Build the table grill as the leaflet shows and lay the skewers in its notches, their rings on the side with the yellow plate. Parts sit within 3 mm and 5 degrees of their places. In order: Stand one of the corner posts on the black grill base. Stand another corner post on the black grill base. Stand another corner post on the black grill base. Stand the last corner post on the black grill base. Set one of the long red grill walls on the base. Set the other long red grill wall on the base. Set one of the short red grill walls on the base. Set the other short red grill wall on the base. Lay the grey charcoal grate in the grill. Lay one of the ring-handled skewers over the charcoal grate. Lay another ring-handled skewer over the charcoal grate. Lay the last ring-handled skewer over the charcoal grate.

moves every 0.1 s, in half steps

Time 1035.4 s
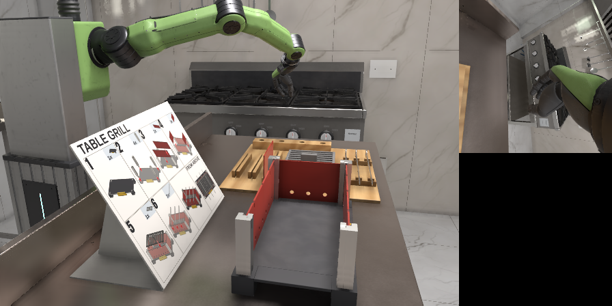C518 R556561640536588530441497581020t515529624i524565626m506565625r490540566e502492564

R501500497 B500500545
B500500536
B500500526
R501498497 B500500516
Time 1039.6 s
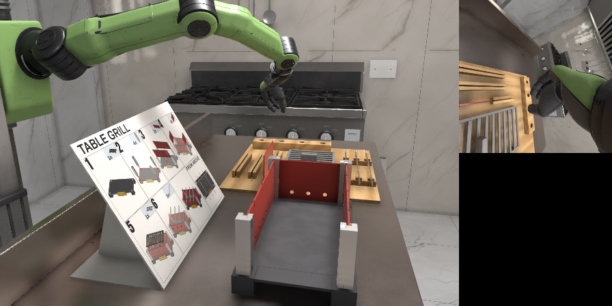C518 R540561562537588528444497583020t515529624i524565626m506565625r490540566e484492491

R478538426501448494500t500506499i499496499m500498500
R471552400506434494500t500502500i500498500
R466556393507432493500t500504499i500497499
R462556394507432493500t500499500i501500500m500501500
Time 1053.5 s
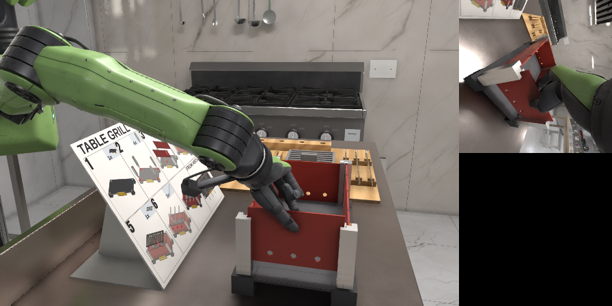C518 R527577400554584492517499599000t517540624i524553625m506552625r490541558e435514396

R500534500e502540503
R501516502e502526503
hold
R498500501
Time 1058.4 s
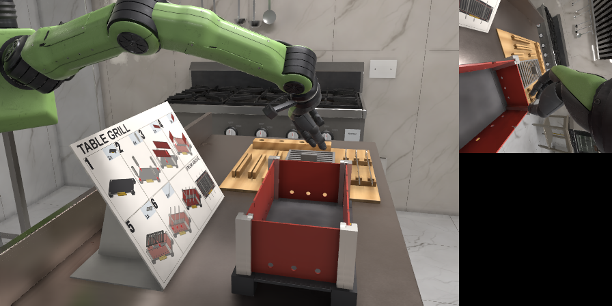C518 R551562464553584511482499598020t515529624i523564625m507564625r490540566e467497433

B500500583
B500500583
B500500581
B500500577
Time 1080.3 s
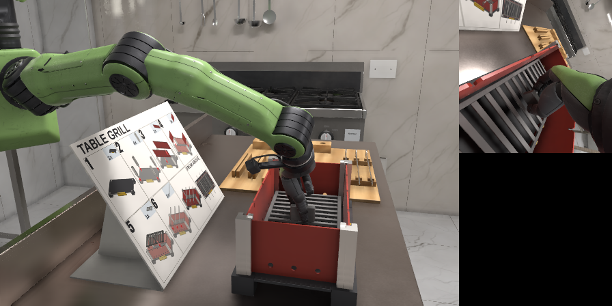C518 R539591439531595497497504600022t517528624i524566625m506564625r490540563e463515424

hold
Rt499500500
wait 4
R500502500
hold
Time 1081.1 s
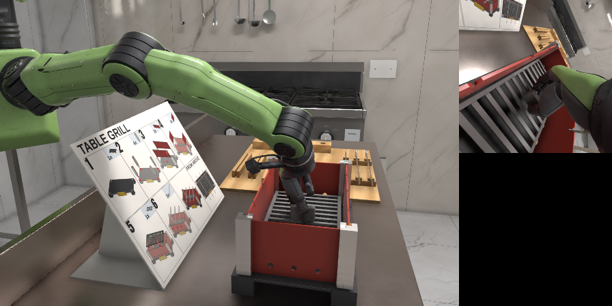C518 R539592439531595497498504600022t515528624i524566625m506566625r490540566e463515424

hold
hold
R500496500
R500486500e501490502
R500470500e501474502
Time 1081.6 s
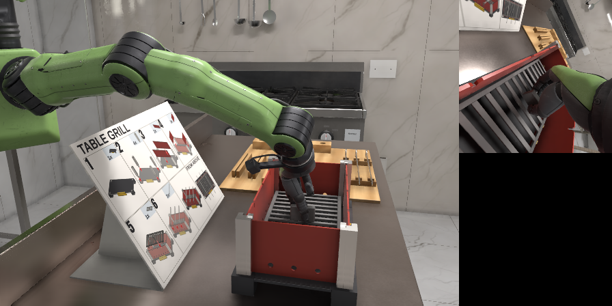C518 R539591439531595497497504600022t515528624i524566625m506566625r490540566e463515424

R500456500e501458502
R498444501e502452503
R498442501e502450503
R498448501e501452502
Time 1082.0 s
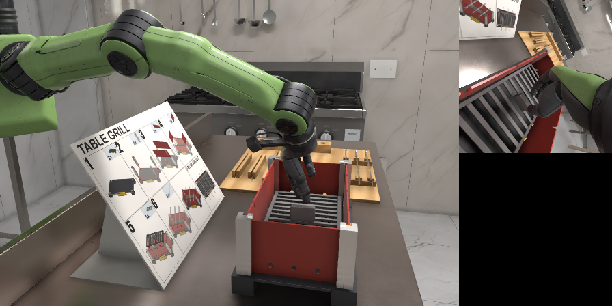C518 R539581439530595498497503600022t515528624i524566625m506566625r490540566e463505425

R498452501e501454502
R498454501e501454502
R498462501e500456500
R498476501e500468500
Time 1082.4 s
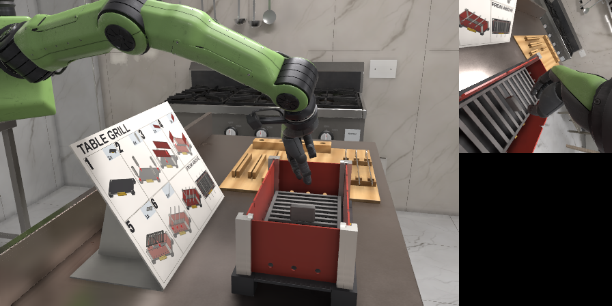C518 R539571439530595498497503600022t515528624i524566625m506566625r490540566e463495425

Re500486500
hold
hold
R500498500
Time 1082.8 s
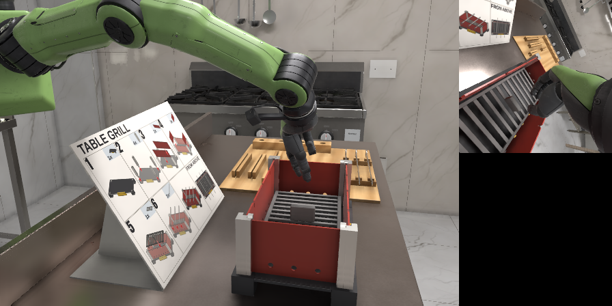C518 R539570439531595497497504600022t515528624i524566625m506566625r490540566e463494424

hold
B500500502
B500500510
B500500523
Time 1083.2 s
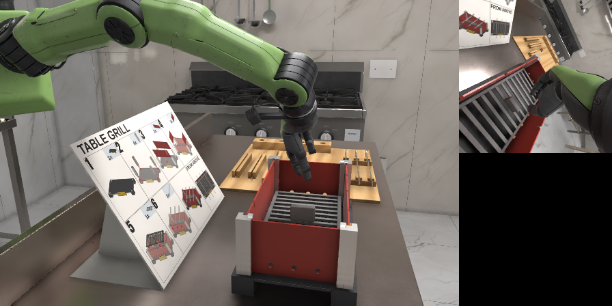C518 R539569440531595498496504600022t515528624i524566625m506566625r490540566e463494425

B500500536
R502500506 B500500547
B500500557
R501498504 B500500566
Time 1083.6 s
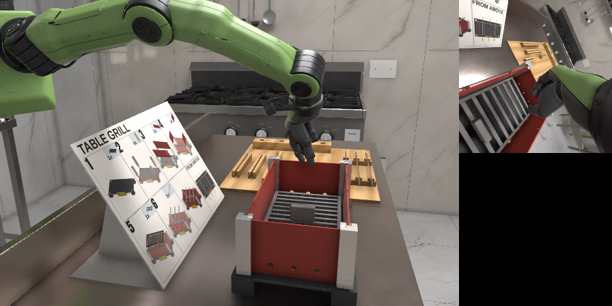C518 R545570465531595502484504599022t515528624i524566625m506566625r490540566e472494440

R499498503 B500500572
B500500577
B500500579
B500500580
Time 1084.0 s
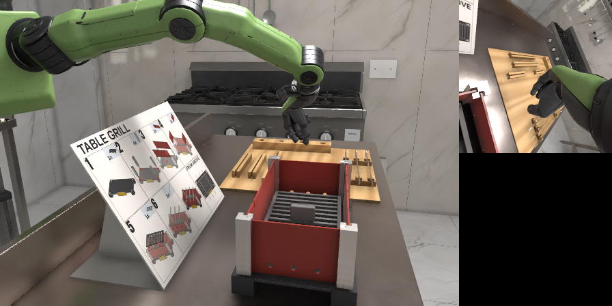C518 R548569507530595508463504593022t515528624i524566625m506566625r490540566e482494467

R498498501499498498500 B500500578
B500500574
R498500501500500500500 B500500567
R499500498 B500500559
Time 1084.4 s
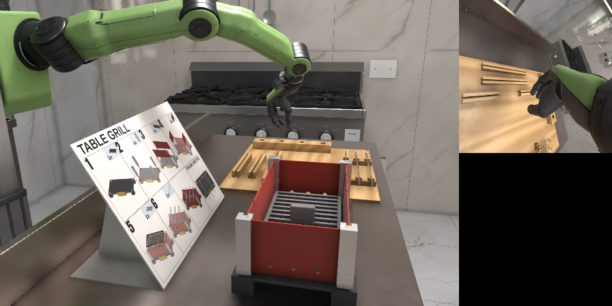C518 R541569549527595514443504582022t515528624i524566625m506566625r490540566e486493495

B500500550
B500500539
R501500497 B500500526
B500500513
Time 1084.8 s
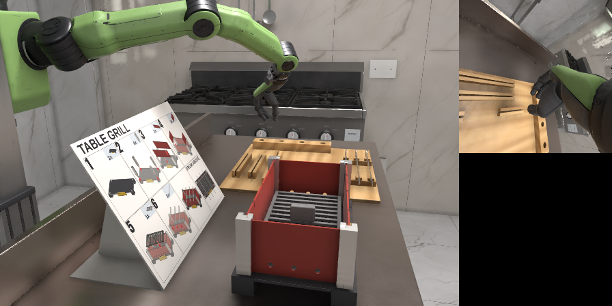C518 R534569570525595517434504575022t515528624i524566625m506566625r490540566e485494510

R501500494 B504500504
B514500500
B527500499
R501502509 B540500499
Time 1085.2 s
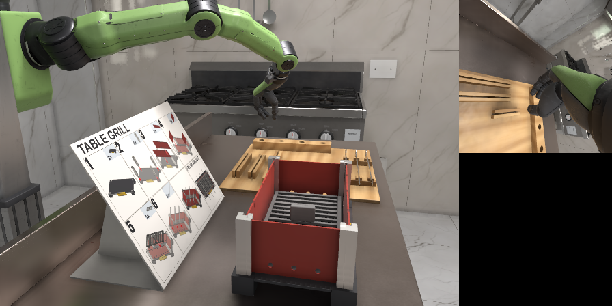C518 R535569575525595518433504574022t515528624i524566625m506566625r490540566e486494516

B551500500
B559500500
B564500500
B565500499
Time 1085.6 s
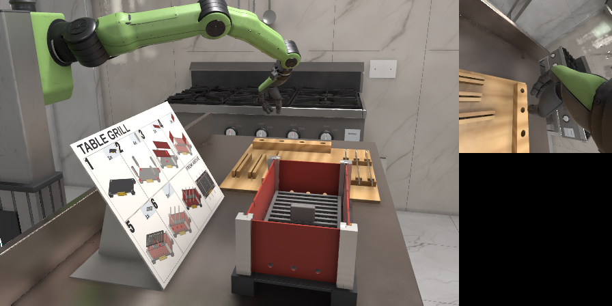C518 R540569596525595518433504574022t515528624i524566625m506566625r490540566e492494539

B562500499
B556500500
B548500500
B537500500
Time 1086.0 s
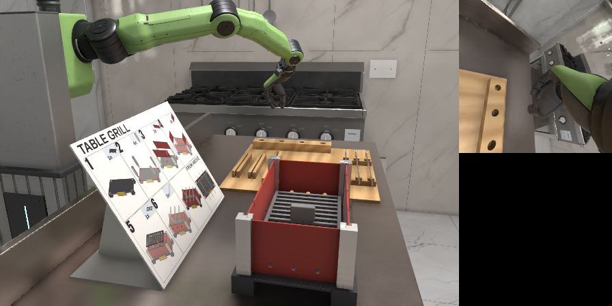C518 R547570623525595517433504574022t515528624i524566625m506566625r490540566e498494562

B524500500
B511500499
B502500489
R498496494 B499500472
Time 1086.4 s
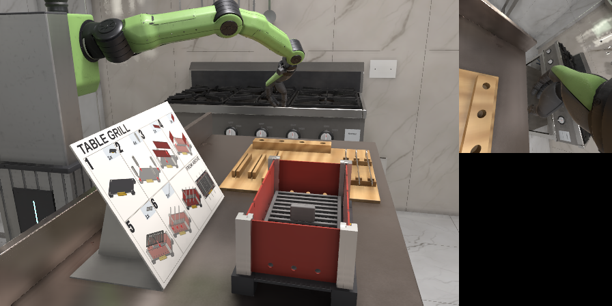C518 R549570627525595517434504575022t515528624i524566625m506566625r490540566e500494567

R501498494 B499500454
R504500495500502500500 B500500444
B500500444
B500500453
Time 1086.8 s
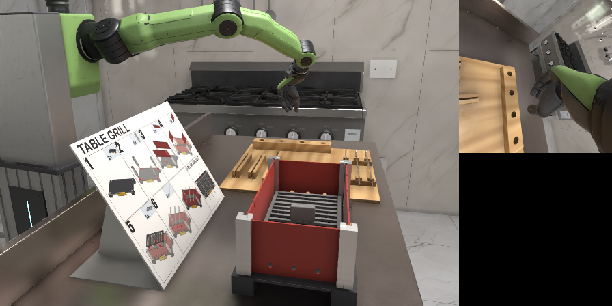C518 R558570599528595513446504584022t515528624i524566625m506566625r490540566e500494548

B500500470
R496498505
hold
hold
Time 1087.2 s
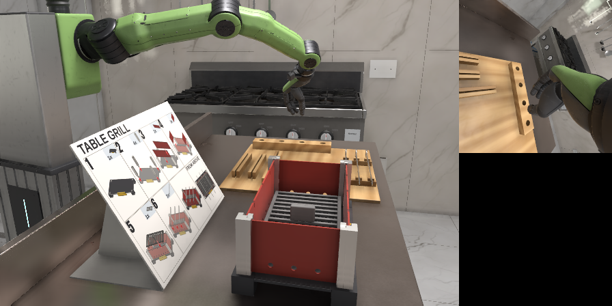C518 R560569589528595512451504587022t515528624i524565625m506566625r490540566e500494541

R498500501
hold
hold
hold
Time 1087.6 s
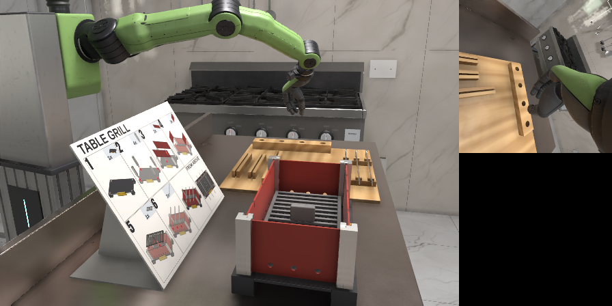C518 R560569590528595512450504587022t515528624i524565625m506566625r490540566e500494541

R518506491505526504500t500502500i500498500m500498500
R537514480509554506500t500503500i500499500
R546518472513568508500t501513497i499494499m500494498r500500498
R548518471515570509500t500502500i500499500m500499500r500499500
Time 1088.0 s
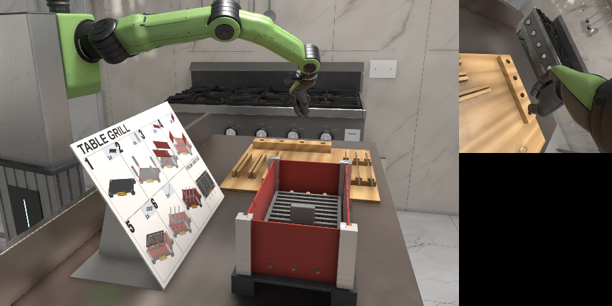C518 R566572586527596508479497598016t516532624i524563625m506563625r490540566e499496536

R548518471515570509500t501510497i499494498m500495498r500500499
R548518471514568507500t499496501i501500500m500500501r500500501
R548518471516568506500t500503500i500498500m500498500r500501500
R546520468518568505500t500508498i500496500m500496499r500500497
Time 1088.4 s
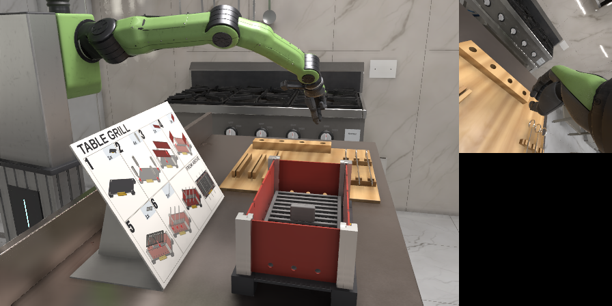C518 R576576580524597506529487595010t516536623i524560625m506561625r490540565e499501531

R545520463520568506500t500499500i500501500m500500501r500500501
R543520460521568503500t499493502i500503501m500502501
R539520460523568502500
R535520458524566501500
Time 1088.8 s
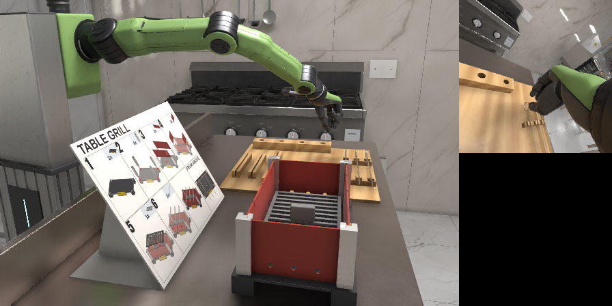C518 R585580572524597509571476566013t515533624i523562625m506561625r490540566e498504527

R532520453525566498500
R527520449526566495500
R521520444527564494500
R513522439530562490500
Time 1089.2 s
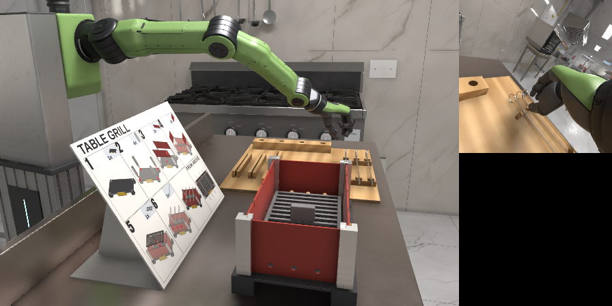C518 R591584562532594515592466520014t515532625i523562626m506561625r490540566e498507525

R503522436530562488500
R497520437529556486500
R497512459520536490500
R499504484508514495500
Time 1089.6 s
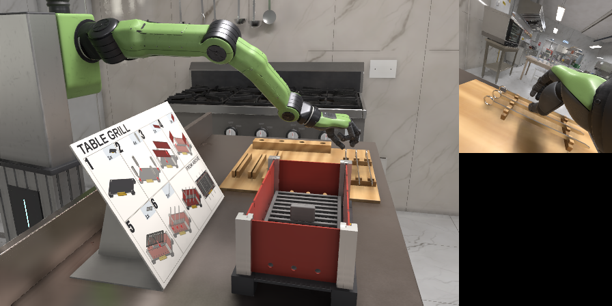C518 R592588550545587518589458480014t515532625i523562626m506561625r490540566e497509524

hold
hold
R499504498e500504500
R499518498500500500500e500518500
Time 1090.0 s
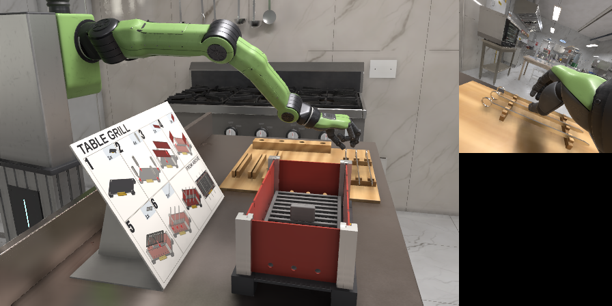C518 R592588549546587518588458477014t515532625i523562626m506561625r490540566e497509525

R500536500e501532504
R501548502e504540514
R501554502e506540520
R500550500e503542512
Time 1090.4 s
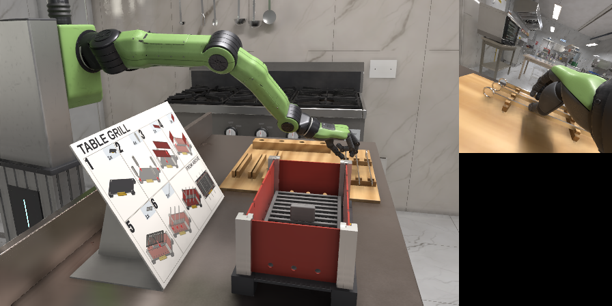C518 R592597550546587518588458477014t515532625i523562626m506561625r490540566e498517527

R499540498e497550488
R499524498e494538483
hold
hold
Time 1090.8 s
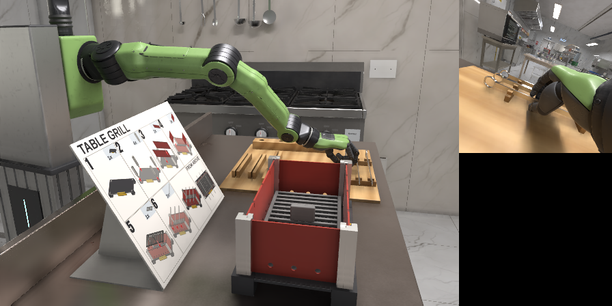C518 R592603549546587518588458477014t515532625i523562626m506561625r490540566e497524525

hold
R498498501
hold
Rt500507500i500495500m500495500
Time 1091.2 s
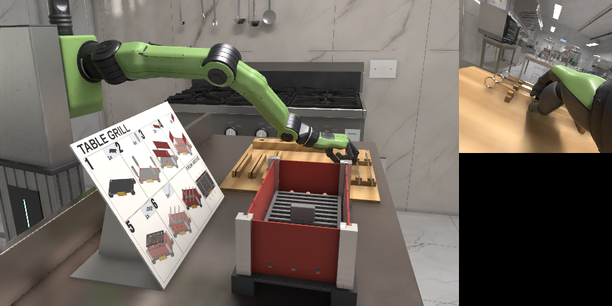C518 R592603549546587518588458477014t515532625i523562626m506561625r490540566e497524524

hold
Rt500507500i500494500m500495500
Rt500506500i500494500m500495500
Rt500505500i500494500m500495500
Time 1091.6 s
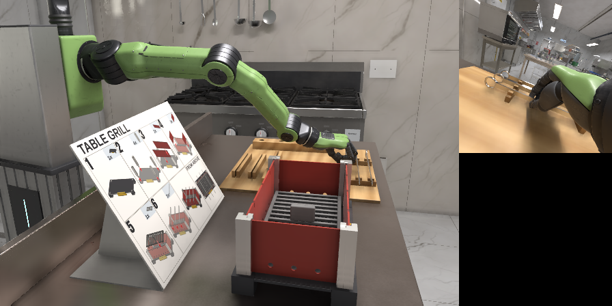C518 R592603550546587518588458477003t515538625i524557626m506556625r490540566e497524524

Rt500503499i500498499m500497500
Rt501508497i499497498m500499499r500500499
Rt501512496i499496498m499498498r500500497
Rt501515495i499494498m499496497
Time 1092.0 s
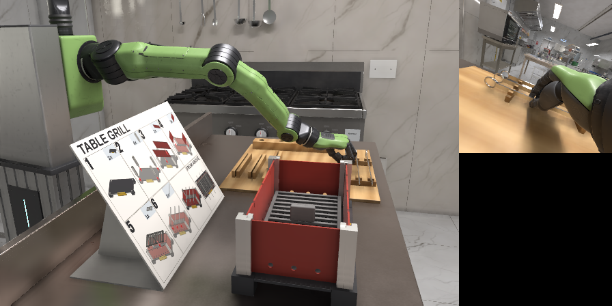C518 R592603550546587518588458477000t515540625i524555626m506554625r490540565e497524524

Rt501514495r500500497
Rr500500497
Rr500500497
Rr500500497
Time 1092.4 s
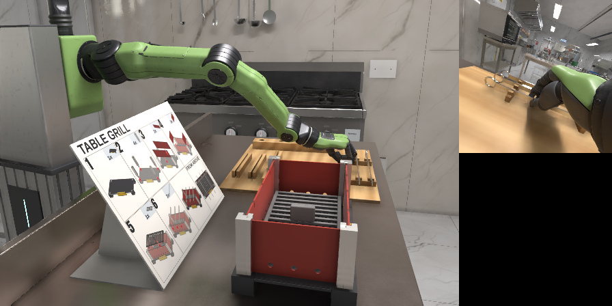C518 R592603550546587518588458477000t515541625i524555626m506554625r490540561e497524524

Rt501512496r500501497
hold
Rt502512496r500500498
hold
Rt503513495
hold
hold
Rt502512496
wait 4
R500496500e502496503
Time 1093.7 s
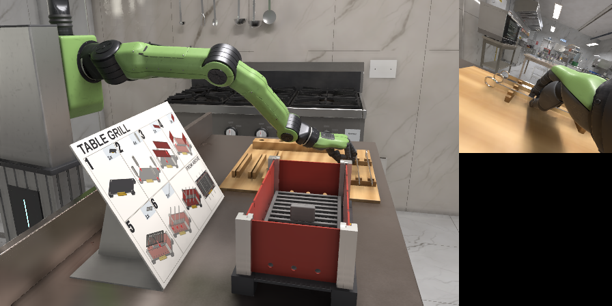C518 R592603549546587518588458477000t515540625i524554626m506553625r490541557e497524524

R500488500e502488503
R500476500e501476502
R500462500e499466498
R498452501e495464489
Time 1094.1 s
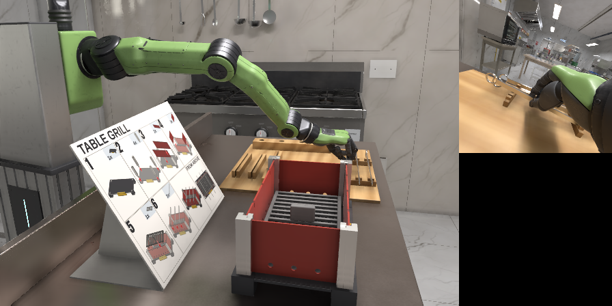C518 R592600549546587518588458477000t516540625i524554626m506553625r490541557e497520524

R498442501e491466479
R498440501e492464481
R498446501e498458494
R496450501e499456498
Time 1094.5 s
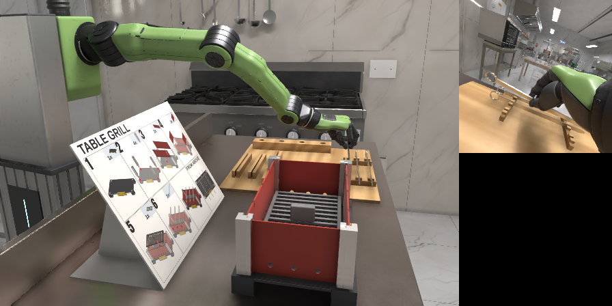C518 R592588549547586519587457477000t516540625i524554626m506553624r490541557e496511522

R497452502e500456500
R497448499e499456498
R497450499e500454500
R497450499e499456498
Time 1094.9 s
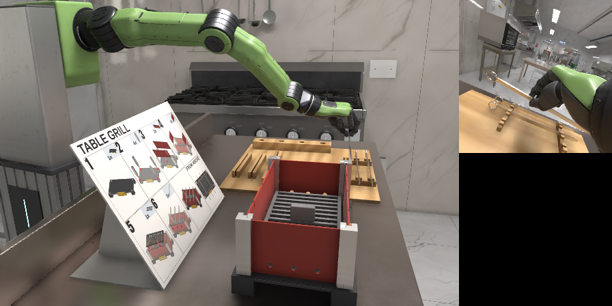C518 R592577549547586519587457477000t516541625i524554626m506553624r490541557e496502521

R497448502e500454500
R497450499e500454500
R497450499e501454502
R497450499e500454500
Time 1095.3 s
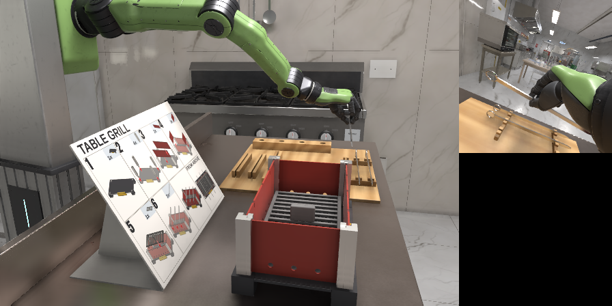C518 R592568549547586519587457477000t516541625i524554626m506553624r490541557e496492521

R498452501e502452503
R497462499e509442521
R498474501e509456521
R498488501e505480511
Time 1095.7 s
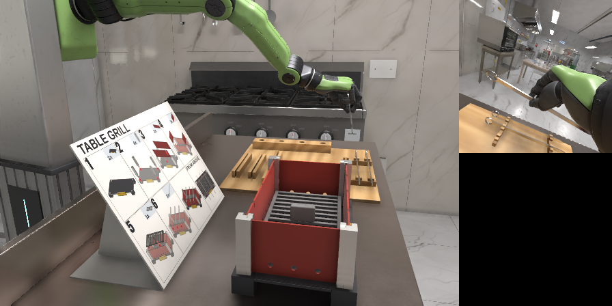C518 R592559550547587518588458477000t516541625i524554626m506553624r490541557e497481524

Re502496503
hold
hold
hold
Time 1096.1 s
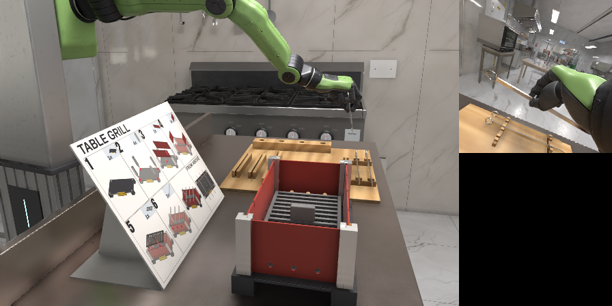C518 R592559549546587518588458477000t516541625i524554626m506553624r490541557e497481524

hold
B500500494
B500500482
B500500466
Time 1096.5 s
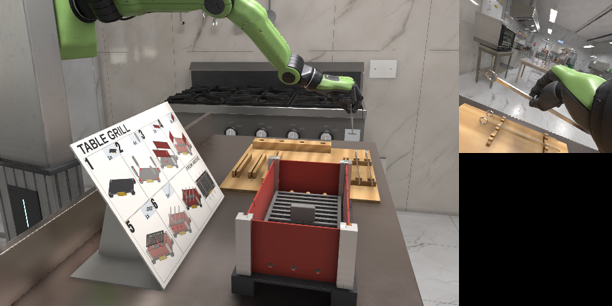C518 R592559545547587517587458475000t516541625i524554626m506553624r490541557e497480522

R499500496 B500500452
R498498494 B500500441
R499498496 B500500433
R498498497 B500500427
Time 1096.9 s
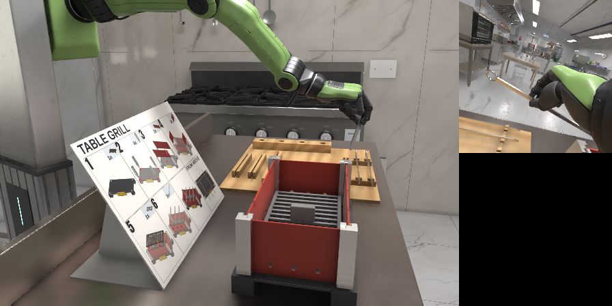C518 R587560509549587509582458461000t516541625i524554626m506553624r490541557e489481502

B500500424
B500500424
B500500427
B500500432
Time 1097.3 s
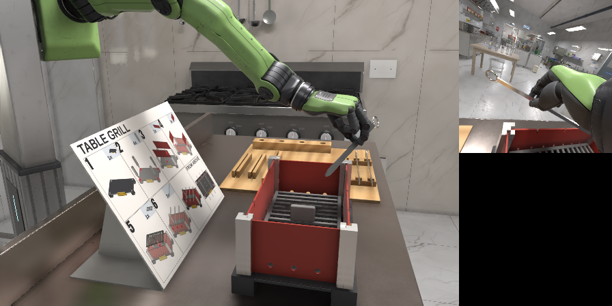C518 R569560457550587497570458443000t516541625i524554626m506553624r490541557e474481476

B500500441
B500500453
R502498503 B500500466
R503500505 B500500480
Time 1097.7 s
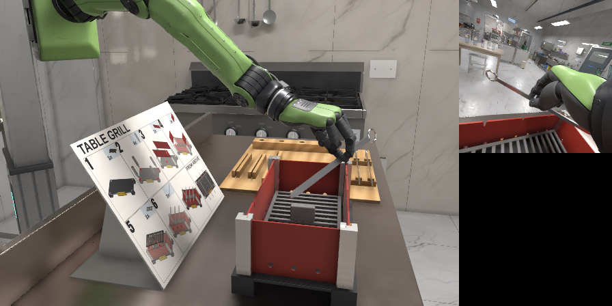C518 R555559433549587491562458434000t516541625i524554626m506553624r490541557e462481462

R503500505
R502500506
hold
hold
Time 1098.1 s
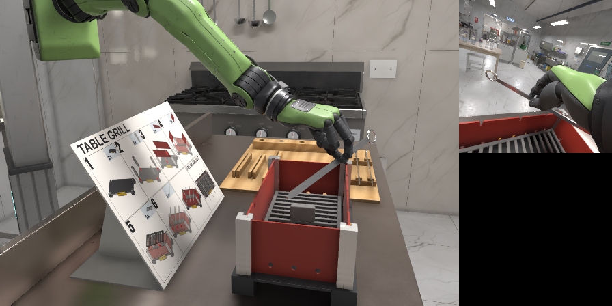C518 R555559433549587491562458434000t516541625i524554626m506553624r490541557e461481462

hold
R491494489498506494500
R487492480496512491500e453540468
R486494478495516489500e442570469
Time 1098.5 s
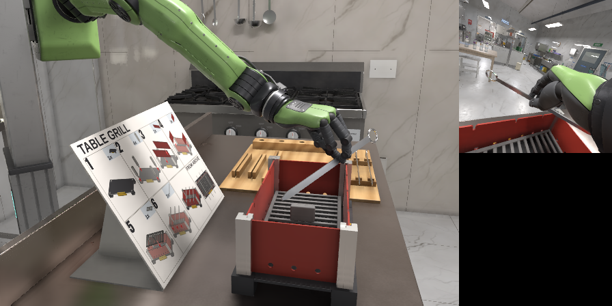C518 R553558430552584486556454431000t516541625i524554626m506553624r490541557e457484459

R495496482496518491500e453582478
R501498487497522492500e472576494
R507492488496524493500
R510488486496530498500
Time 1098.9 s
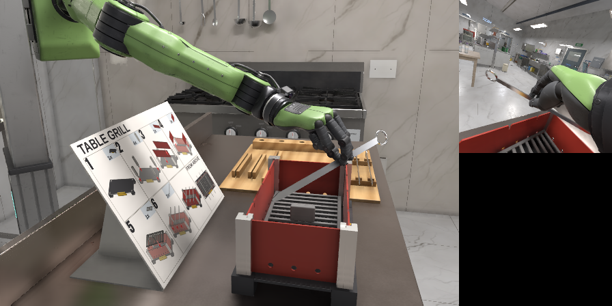C518 R554558426553581475542450424000t516541625i524554626m506553624r490541557e450500457

R508488483500536500500
R505488482505540504500
R501484483508544509500
R495484482516548513500
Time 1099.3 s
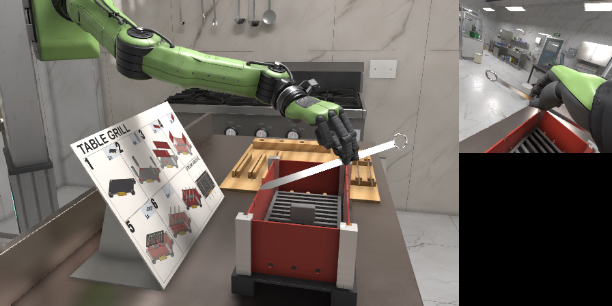C518 R554556422539585465519455413000t516541625i524554626m506553624r490541557e455512466

R486484483523548516500
R475484480528546518500
R463482476533544517500
R453482476533540514500
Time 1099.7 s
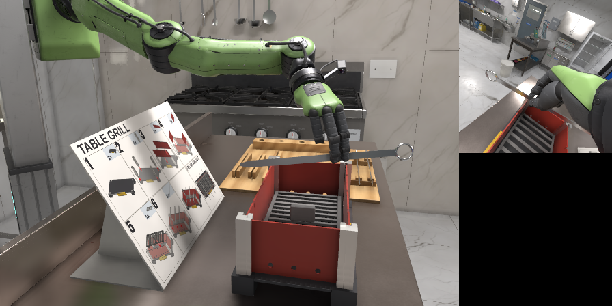C518 R548554417518595476493477403000t516541625i524554626m506553624r490541557e468510477

R454486480529532512500
R462490486522522507500
R477492494512512504500
hold
